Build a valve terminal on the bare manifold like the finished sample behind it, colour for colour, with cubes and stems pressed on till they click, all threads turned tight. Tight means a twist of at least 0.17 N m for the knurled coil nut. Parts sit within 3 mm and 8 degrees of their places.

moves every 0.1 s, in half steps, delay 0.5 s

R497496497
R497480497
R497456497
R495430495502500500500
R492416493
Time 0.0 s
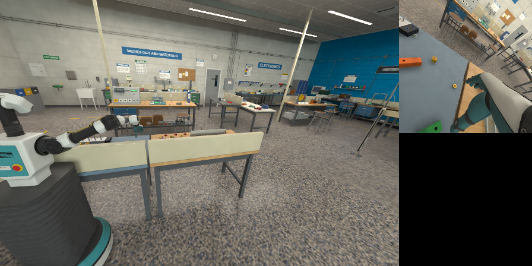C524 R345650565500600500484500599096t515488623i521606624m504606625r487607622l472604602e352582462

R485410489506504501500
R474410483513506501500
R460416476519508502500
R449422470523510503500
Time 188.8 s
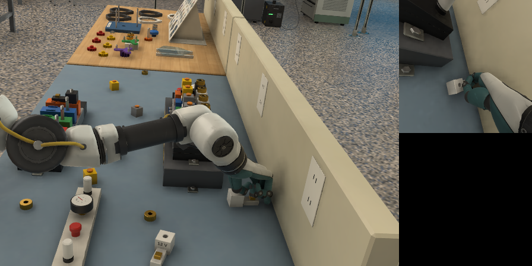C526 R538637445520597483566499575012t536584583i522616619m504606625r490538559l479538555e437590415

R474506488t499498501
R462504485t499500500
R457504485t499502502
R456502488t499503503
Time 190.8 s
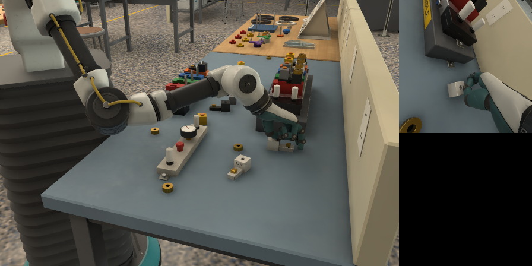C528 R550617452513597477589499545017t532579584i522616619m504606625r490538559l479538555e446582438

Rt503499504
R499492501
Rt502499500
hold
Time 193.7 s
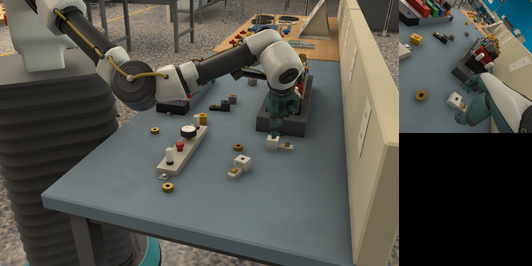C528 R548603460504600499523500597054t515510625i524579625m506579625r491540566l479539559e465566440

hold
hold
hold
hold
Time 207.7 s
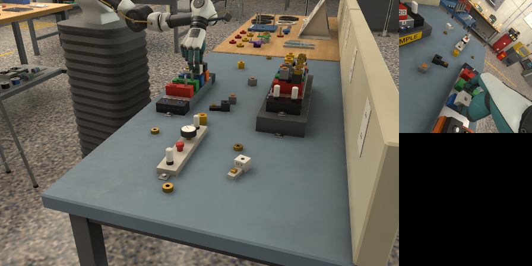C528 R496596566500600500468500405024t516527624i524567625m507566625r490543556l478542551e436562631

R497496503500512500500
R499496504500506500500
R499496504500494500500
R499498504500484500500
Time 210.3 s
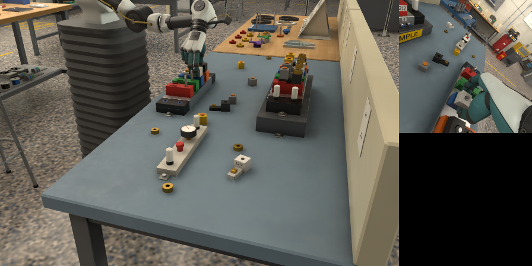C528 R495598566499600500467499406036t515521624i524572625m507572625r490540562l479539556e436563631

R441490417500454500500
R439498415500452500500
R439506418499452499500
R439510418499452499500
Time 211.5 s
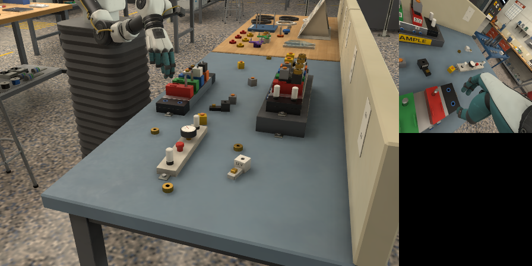C528 R469589526500600501540501408036t515521624i524572625m507572625r490540566l479539560e410571604

R484508482499488499500
R493500496500496500500
hold
hold
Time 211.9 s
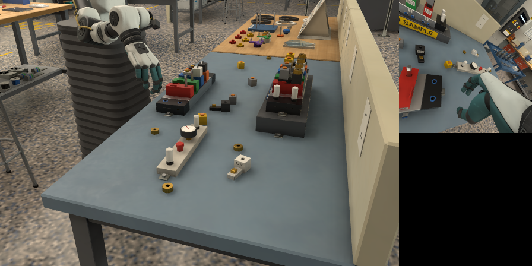C528 R459596510500600500565500424036t515521624i524572625m507572625r490540566l479539560e397567592

hold
B501499500
B506495502
B513488504
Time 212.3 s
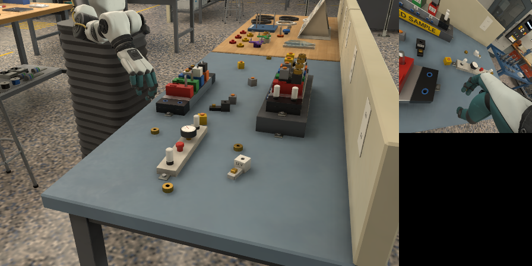C528 R456598506500600500571500430036t515521624i524572625m507572625r490540566l479539560e395564589

B520482506
B526476508
B531471511
B536467512
B541463513
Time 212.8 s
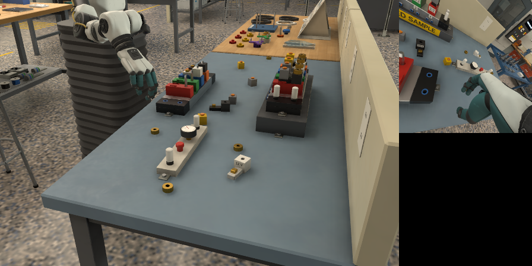C528 R456597506500600500571500430036t515521624i524572625m507572625r490540566l479539560e396564588

B545460514
B547459515
B547458516
B547458516
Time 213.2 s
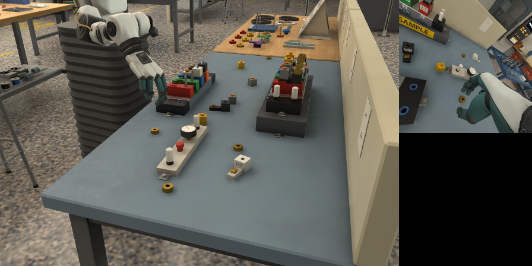C528 R466598494500600500573500431036t515521624i524572625m507572625r490540566l479539560e404563575

B547457515
B545460514
B542463514
B537467512
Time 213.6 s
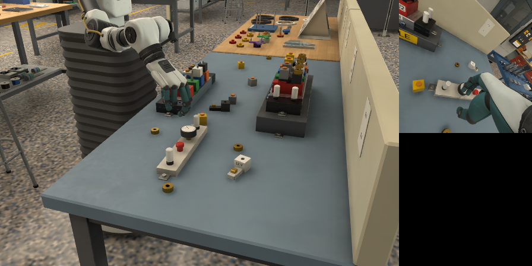C528 R484598473500600500576500435036t515521624i524572625m507572625r490540566l479539560e419564552

B532470510
B527475509
R496494504 B520481507
B514487505
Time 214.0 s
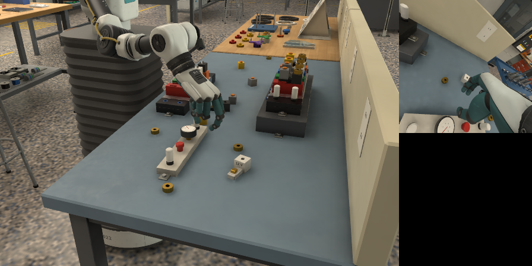C528 R505598453500600500579500438036t515521624i524572625m507572625r490540566l479539560e435564528

B507494502
hold
hold
hold
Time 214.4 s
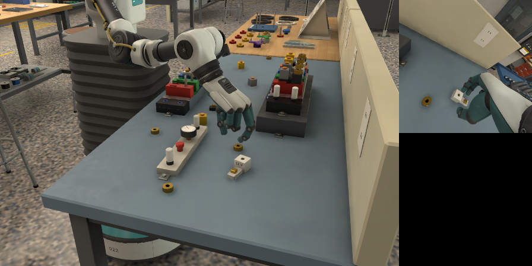C528 R520598439500600501581500441036t515521624i524572625m507572625r490540566l479539560e447564512

hold
hold
hold
hold
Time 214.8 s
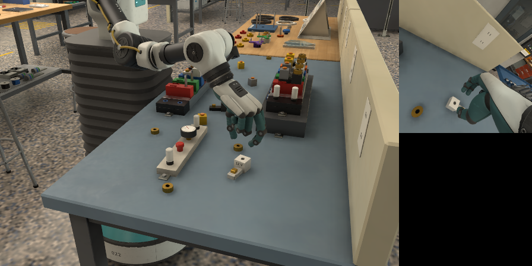C528 R524598435500600500581500441036t515521624i524572625m507572625r490540566l479539560e451564508

hold
hold
hold
hold
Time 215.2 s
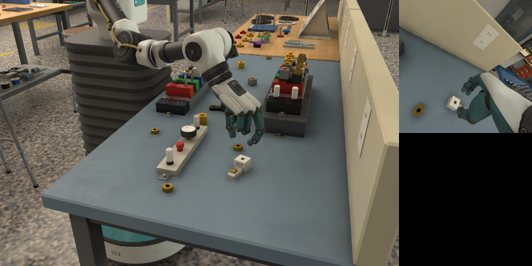C528 R524598436500600500581500441036t515521624i524572625m507572625r490540566l479539560e451564508

hold
hold
R499518501t500494500i500506500m500506500
R500542500
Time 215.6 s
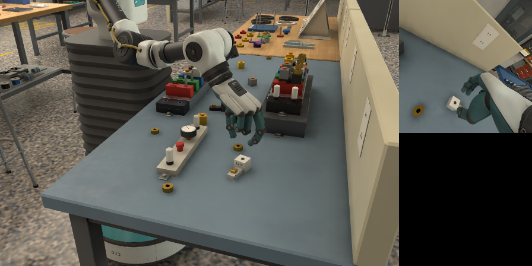C528 R524598436500600500581500441036t515521624i524572625m507572625r490540566l479539560e451564508

R500560497
R501556496
R500550500
R500540503
R497522503
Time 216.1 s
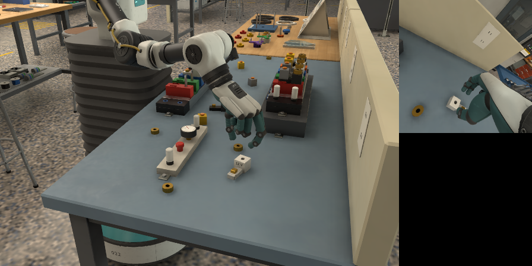C528 R524601435500600501581500441042t515518624i524575625m507576625r490540566l479539560e451564508

hold
hold
hold
hold
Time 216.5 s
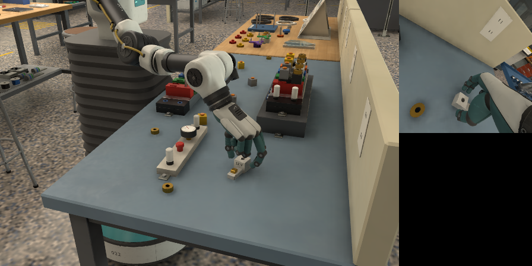C528 R524613434500600501581500442048t515515624i524578625m507578625r490540566l479539560e454564510

hold
R496494504
hold
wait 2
Rt500505500i500495500m500495500
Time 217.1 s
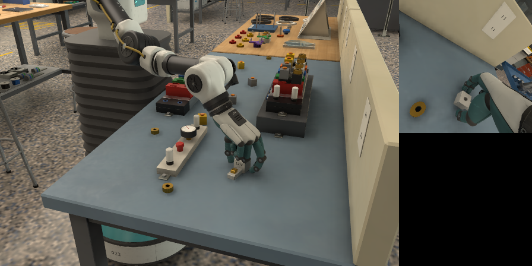C528 R524615434500600500581500441048t515515624i524578625m507578625r490540566l479539560e454564510

hold
Rt500505500i500495500m500495500
Rt500504500i500495500m500495500
Rt500504500i500495500m500495500
Rt500504500i500495500m500495500
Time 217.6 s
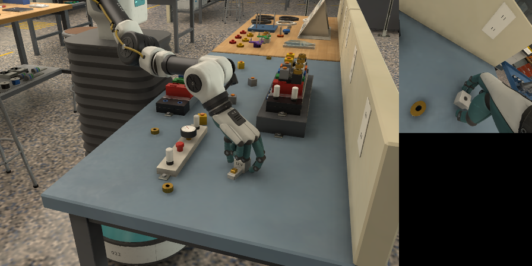C528 R524615434500600500581500441047t515516624i524578625m507578625r490540566l479539560e454565510

Rt500504500i500495500m500495500
Rt500504500i500495500m500495500
Rt500501500i499499500m499500500
Rt501512497i499496498m499496498r500500499l500500499
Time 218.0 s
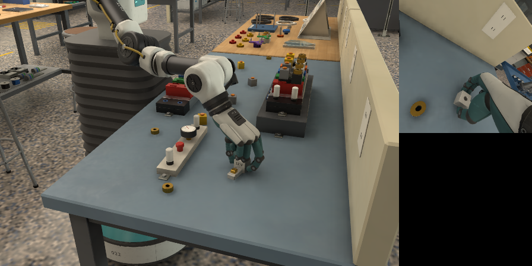C528 R524615434500600500581500441034t515522624i524570625m507571625r490540566l479539560e454565510

Rt502522493i498491497m499491496r500500497l500500497
Rt503528491i498487496m500487495
Ri498486496r500500497l501500497
Ri498485496m500486495r500500497
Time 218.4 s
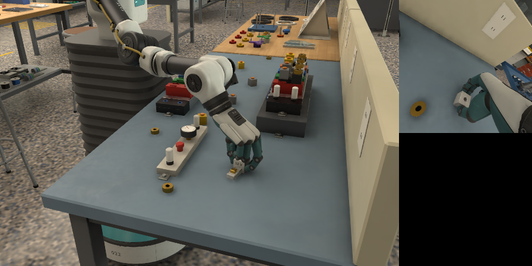C528 R524615434500600500581500441027t515524625i524566626m507566626r490540566l479539560e454565510

Rt502527491m499487495r500500497l500500498
Rr500500497l500500498
hold
Rr500501497l500501498
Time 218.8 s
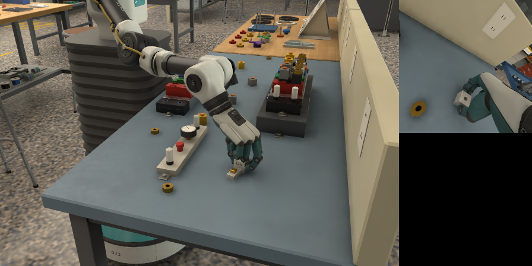C528 R524615434500600500581500441024t515527624i523566625m506566625r490540563l479540557e454565510

R499480504
R500454508500502500500
R505428521497508500500r499501499l500501498
R511416542497516500500
R517412564500522500500
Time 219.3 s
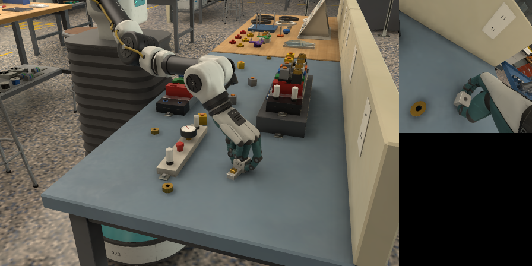C528 R524615434500600500581500441024t515526624i523565625m506565625r491540559l479540554e454565510

R522412574500526500500r500502499
R527418581501528501500
R530422586501532501500
R530432592500534500500
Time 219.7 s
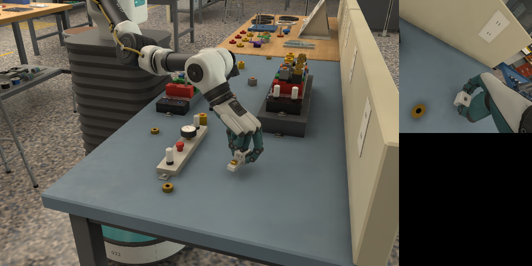C528 R525608435500600500580500440024t515526624i523565625m506565625r490541557l479541552e452566510

R532442599500536500500
R532456602501536501500
R535466604501538501500
R535482607500538500500
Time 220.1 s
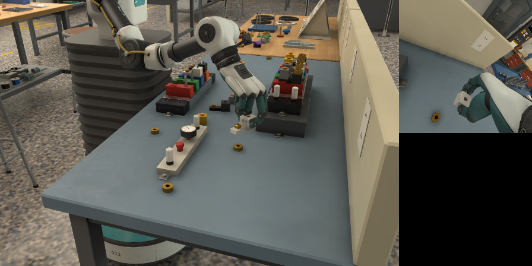C528 R529591449500600499568499427024t515526624i523565625m506566625r490543556l478541551e454571515

R537492606500538500500
R534504603500538500500
R532512599500536500500
R527516586501532501500
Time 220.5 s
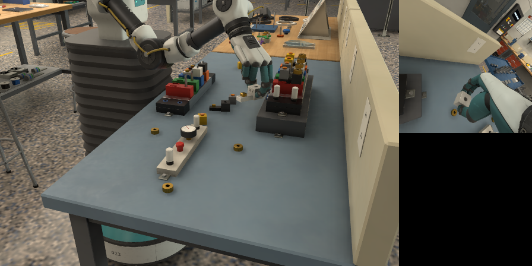C528 R535579468500600500547499412024t515526624i523565625m506566625r490543556l478541551e466572529

R520512567501524501500
R512508540500514500500
R504502520500506500500
R499498504t501527491
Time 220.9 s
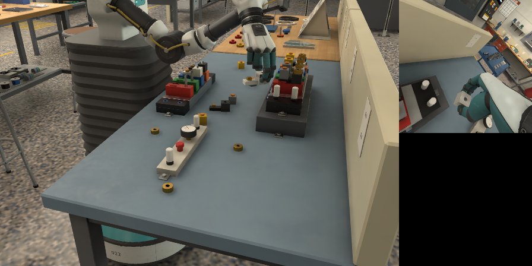C528 R542578487500600500525500403024t515526624i523565625m506565625r490543556l478541551e477571547

hold
R499496501
hold
hold
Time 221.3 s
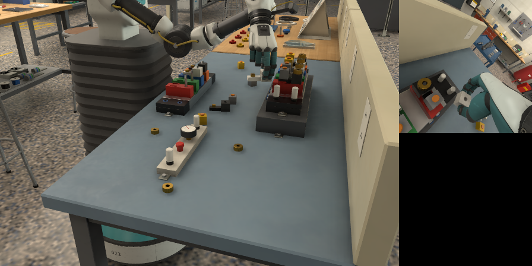C528 R547581504500600500503500400024t515526624i523565625m506565625r490543556l478541551e481569558

R500496503
hold
hold
hold
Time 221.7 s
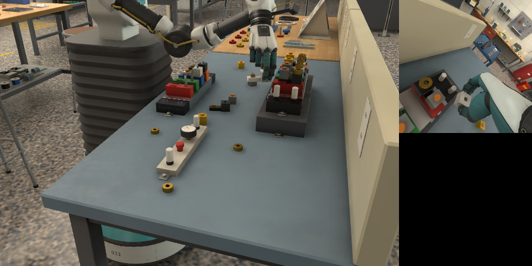C528 R547582504500600500503500400024t513526624i523565625m506566625r490543556l478541551e481569558

B499502499
B495506495
B490513490
Rt503527491i499487496 B485520486
R496492510 B481527481
B477532477
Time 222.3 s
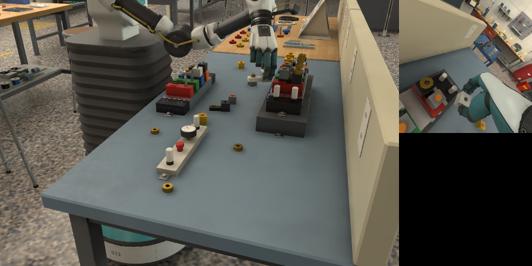C528 R547582504500600500503500400024t513526624i523565625m506566625r490543556l478541551e481569559

B474537473
B471541470
B469545468
B468546467
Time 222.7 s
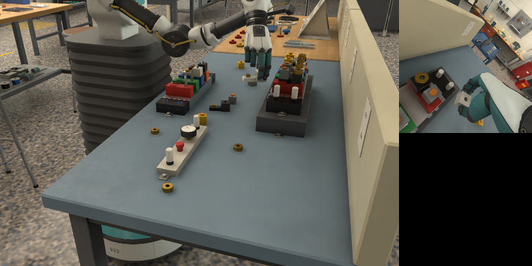C528 R544582505500600500501500400024t513526624i523565625m506566625r490543556l478541551e477569564

B466548465
B467547466
Rt504527491 B467546467
B469544468
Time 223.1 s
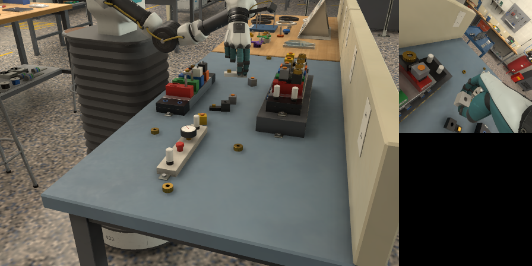C528 R528582516500600500492500400024t513526624i524565625m506566625r490543556l478541551e468569578

B471541470
B474537473
B478531477
B481526481
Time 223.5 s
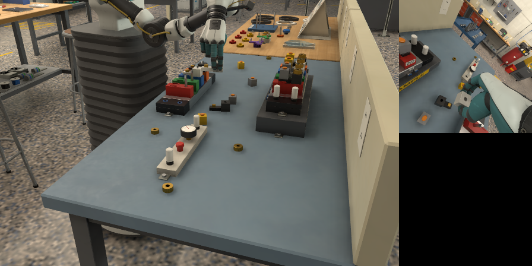C528 R513582528500600500483500401024t513526624i524565625m506566625r490543556l478541551e457569597

B485520486
B490513490
B496506495
hold
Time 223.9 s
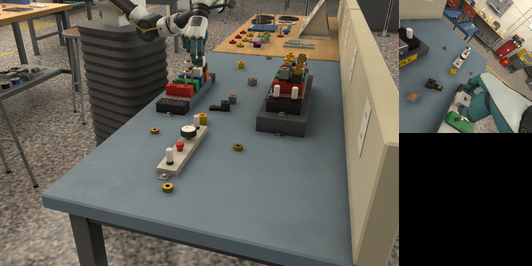C528 R497582544500600500473500404024t514526624i524565625m506566625r490543556l478541551e449569615

hold
hold
hold
hold
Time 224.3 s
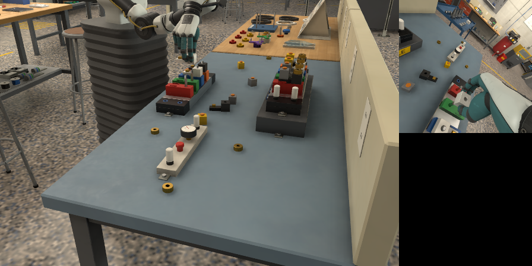C528 R490582551500600500469500405024t514526624i524565625m506566625r490543556l478541551e446569625

hold
hold
hold
hold
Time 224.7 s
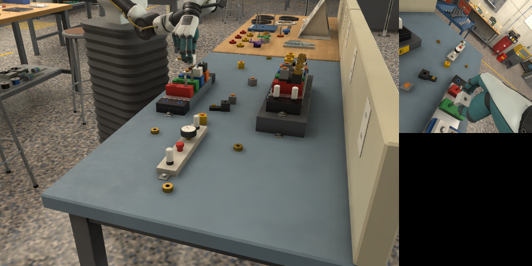C528 R490582550500600500468500405024t514526624i524565625m506566625r490543556l478541551e446569625

hold
hold
hold
hold
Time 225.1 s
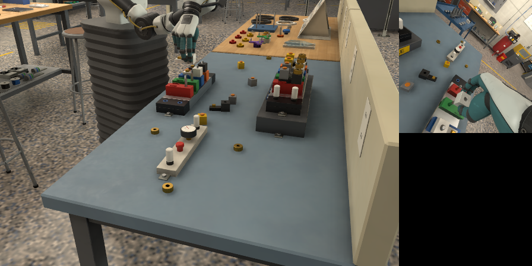C528 R490582551500600500469500405024t514526624i524565625m506566625r490543556l478541551e446569625

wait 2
R504512504500504500500
R507528504501506499500
R506528505
R503516503
R500512503499500499500
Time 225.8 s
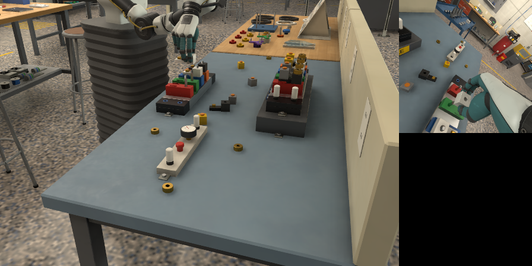C528 R490582551500600500468500405024t514526624i524565625m506566625r490543556l478541551e446569625

R497516503
R497520503
R500524503
R502524504
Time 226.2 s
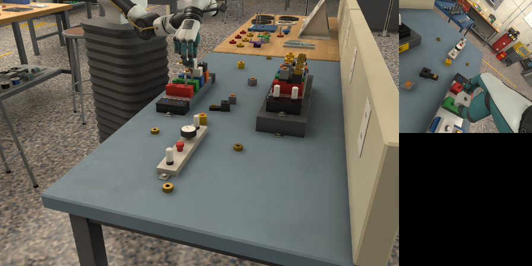C528 R491586551501600501466501406024t514526624i524565625m506566625r490543556l478541551e446570626

R499520504t504527491
R500510503
R500504503
R500502503500494500500
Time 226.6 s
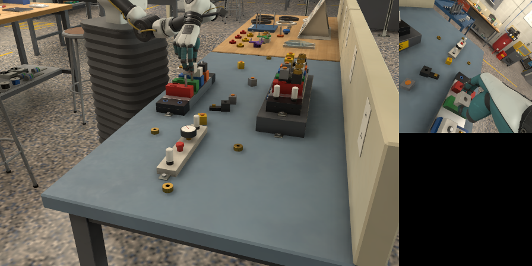C528 R491591551501600500466501406024t514526624i524565625m506566625r490543556l478541551e444571626

R499502504500490500500
R500502503500496500500
R500500503500506500500
R500498503500510500500
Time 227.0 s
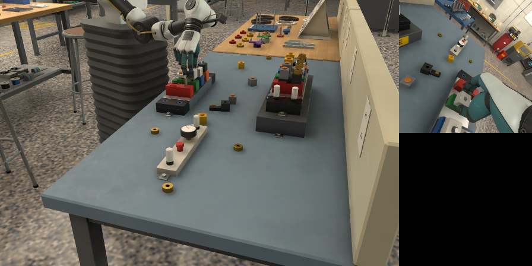C528 R491595551501600500466501406024t515526624i524565625m506566625r490543556l478541551e443573627

R500498503500512500500
R499498504500512500500
R499496504500510500500
R500496506500500500500
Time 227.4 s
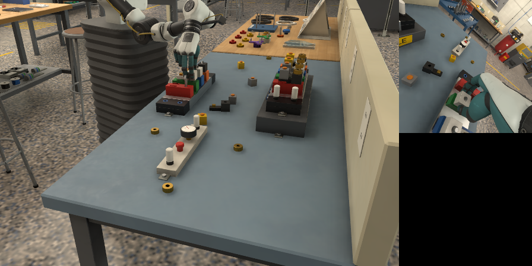C528 R491597551501600500469501405024t515526624i524565625m506566625r490543556l478541551e443574627

R502496504500488500500
R500498503500482500500
R499496504499482499500
R499498504499496499500
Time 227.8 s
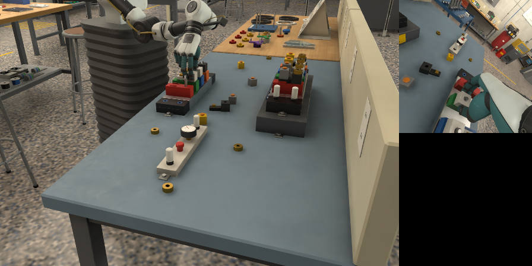C528 R491597551501600500462501407024t514526624i524565625m506566625r490543556l478541551e444573627

R500500503500508500500
R500500503499510501500
hold
R500498503500502500500
